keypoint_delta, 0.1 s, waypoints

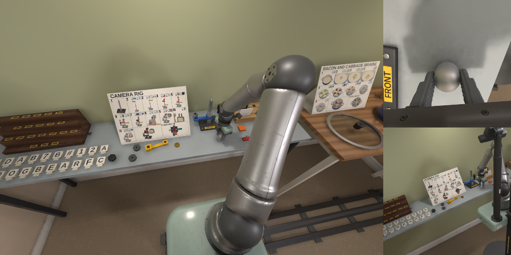R 175 688 513, 0 100 -1, 41 0 -91, 36. Base. Camera 721, 0 76 64, 100 0 0

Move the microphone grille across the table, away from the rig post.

R501499500504500492495500509
